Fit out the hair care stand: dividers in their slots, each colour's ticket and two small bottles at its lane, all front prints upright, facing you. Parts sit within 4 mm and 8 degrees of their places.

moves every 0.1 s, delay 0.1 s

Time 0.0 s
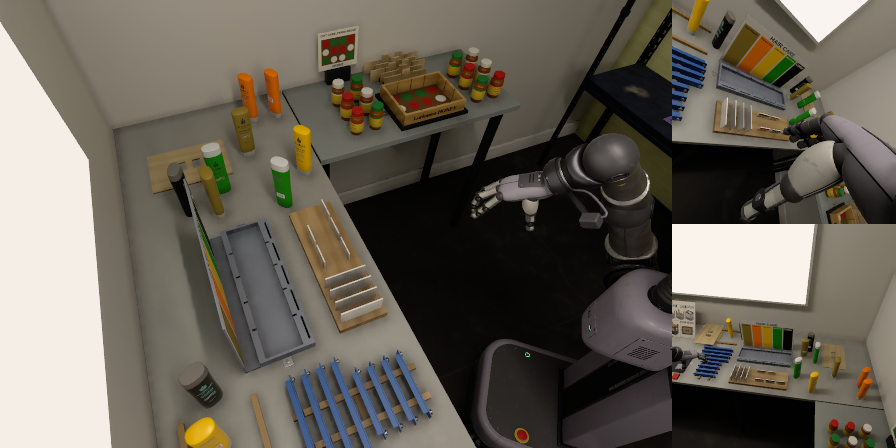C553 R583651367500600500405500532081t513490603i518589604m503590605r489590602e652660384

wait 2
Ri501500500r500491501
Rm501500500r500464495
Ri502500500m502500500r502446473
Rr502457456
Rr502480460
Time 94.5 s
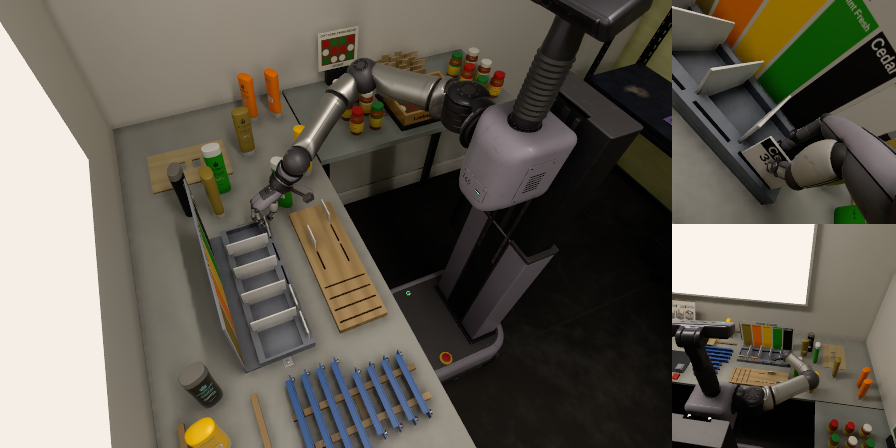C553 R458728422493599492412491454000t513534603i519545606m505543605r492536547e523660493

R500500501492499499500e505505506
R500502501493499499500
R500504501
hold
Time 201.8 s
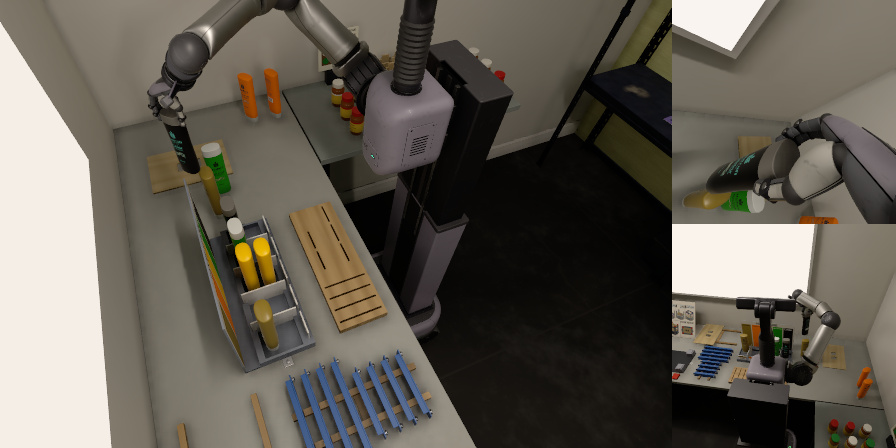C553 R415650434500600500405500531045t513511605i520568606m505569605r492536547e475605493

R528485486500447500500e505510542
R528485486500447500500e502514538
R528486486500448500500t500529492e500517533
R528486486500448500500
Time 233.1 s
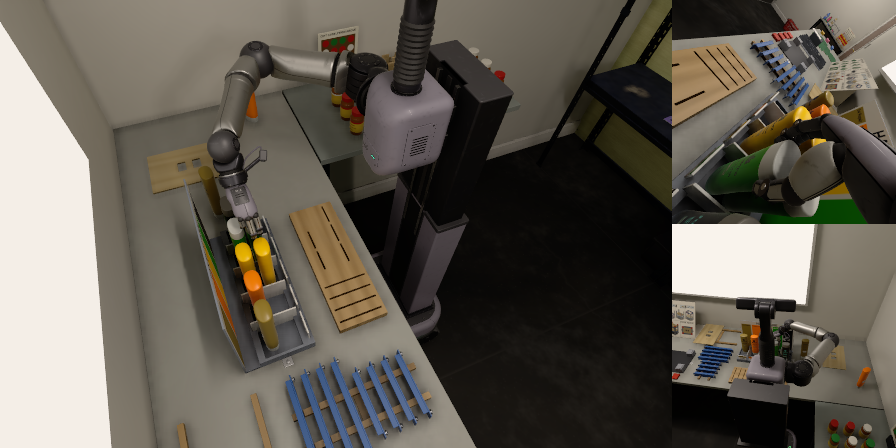C553 R456702399500600500539500408045t514509605i521565605m505568605r492537547e454650492

Rt500498500i500503500m500503500
Rt501498500i500504500m500504500
Rt500494500i500508500m500508500r500499502
Rt499496500i499507500m500508500r500499504
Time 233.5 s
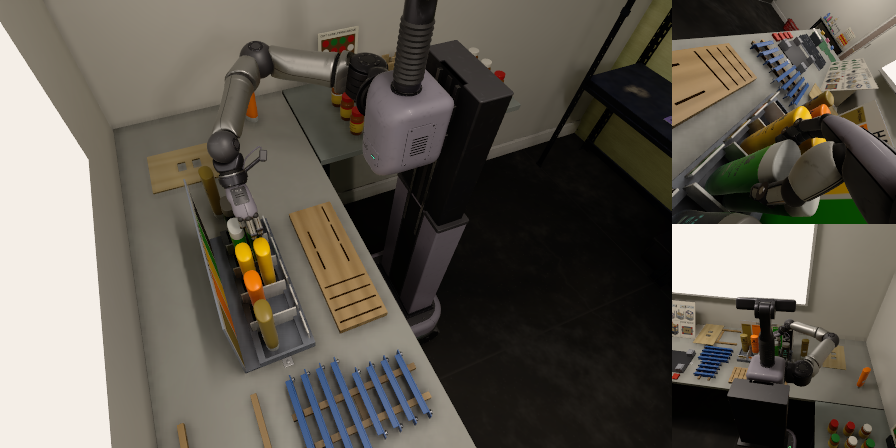C553 R456702399500600501539500408052t514505605i521569605m505571605r492537547e454650492

Rt499499500m500505500r500499504
R501496499i499501500m500501500r500499505
R501488499t500502500r500499504
R501474500500501500500r500499504
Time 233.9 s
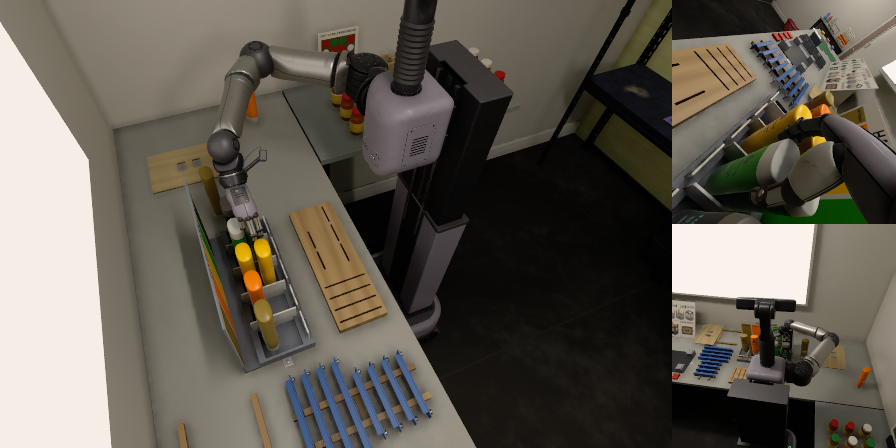C553 R456702399500600501539500408061t513503605i520575605m505577605r492535552e454650492

R501459502500502500500e502486505
R500450511500506500500
R498448524500512500500m500498500
R494457542500520500500
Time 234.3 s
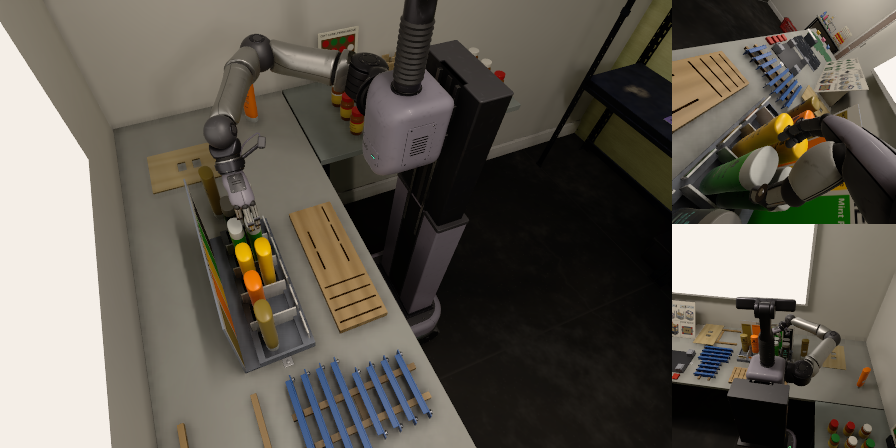C553 R456690400500600500536500407059t513504605i520575605m505577605r492534555e455646493

R491473560500529500500
R488488576500536500500e537499580
R487498585500542500500e547510584
R487504590500544500500
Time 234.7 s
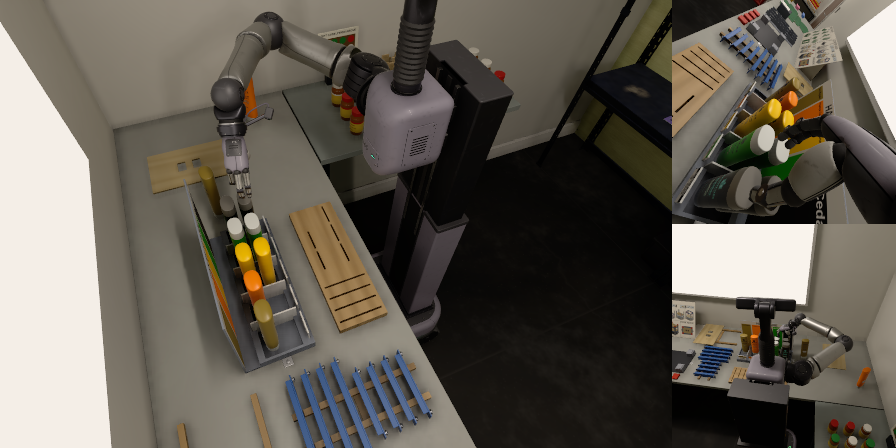C553 R452682419500600500507500400059t513504605i520575605m505575605r492534555e461641511

R487506592500545500500
R486507592500546500500
R486508593500546500500
R485508593500546500500
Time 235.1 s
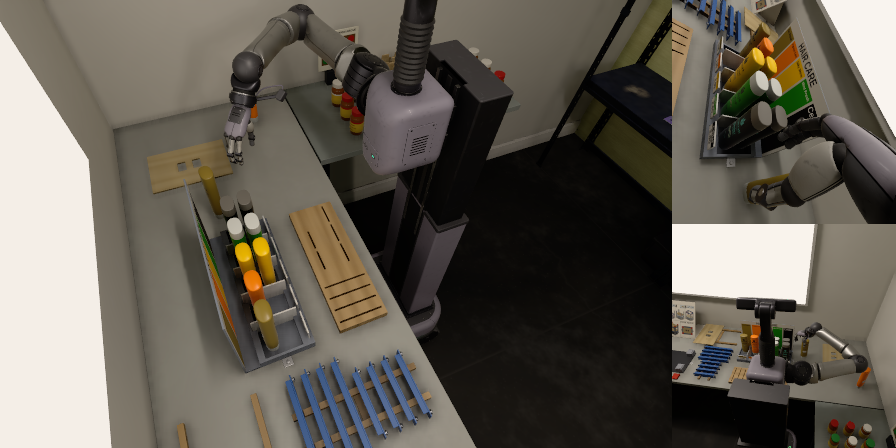C553 R446684451500600500455500411059t513504605i520575605m505575605r492534555e485650540

R485508593500546500500
R485508594501546499500e569531524
R485509594501546499500e564525516
R484509595501547499500
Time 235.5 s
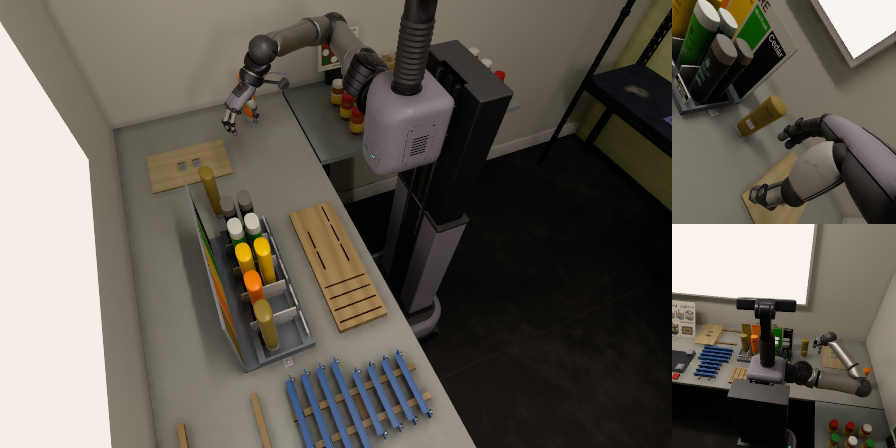C553 R442686475500600499422499437059t513504605i520575605m505575605r492534555e502658548

R484508595501547500500
R484508595501547500500
R484508595502546500500
R484508595502546499500
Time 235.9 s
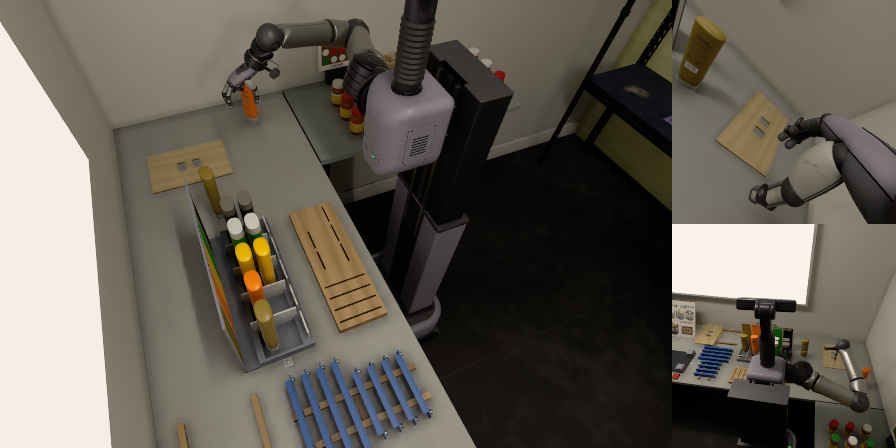C553 R437689504500600499402499482059t513504605i520575605m505575605r492534555e518664550

R484508596502546499500
R485507592501545500500
R486507585501541500500
R488506571501535500500
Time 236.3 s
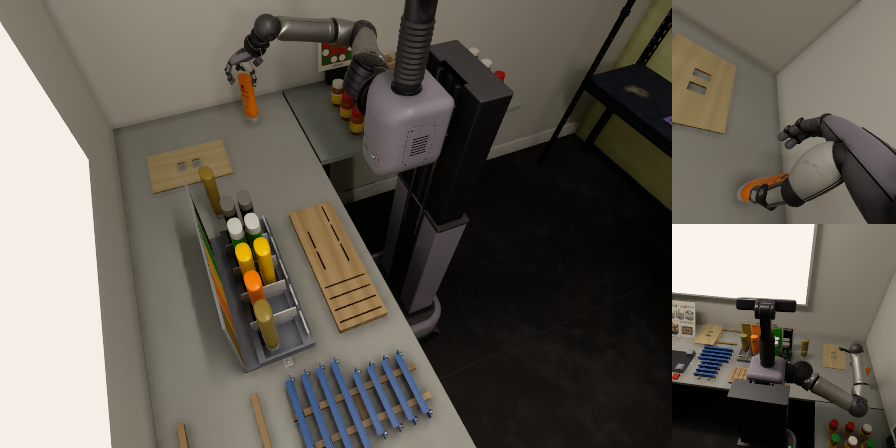C553 R432691533500600499404500529059t513504605i520575605m505575605r492534555e524665551

R490504553501526500500
R493502535501518500500
hold
hold
